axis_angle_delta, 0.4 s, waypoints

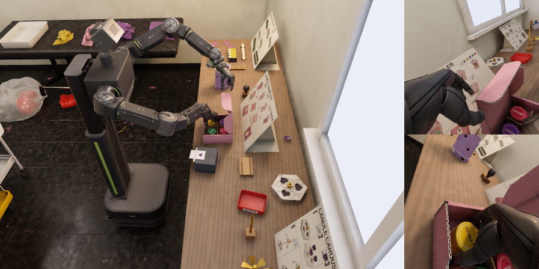R 559 53 48, 0 -1 -100, 61 79 0, 41, tips 13 3 105, 12 75 106, 5 37 62, -8 34 55, -18 33 50. L 654 115 256, -3 -42 -91, -87 46 -18, 23, tips 12 -15 104, 12 -64 106, 5 -37 63, -8 -33 55, -18 -33 50. Base. Camera 642 -1323 1316, -7 71 -70, 100 6 -4

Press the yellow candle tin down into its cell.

right position: 0.0 0.0 -0.1; rotation: 0.09 -0.48 -0.87 0.3; gripper: 3.4; thumb: 0.0 0.7 0.0; index: 0.0 -0.7 0.0; middle: 0.0 0.0 0.0; ring: 0.0 0.0 0.0; little: 0.0 0.0 0.0
left position: -0.1 0.0 0.0; rotation: 0.13 0.86 0.50 0.4; gripper: 2.3; thumb: 0.0 0.0 0.0; index: 0.0 0.0 0.0; ring: 0.0 0.0 0.0; little: 0.0 0.0 0.0
base: 0.0 0.1 0.0
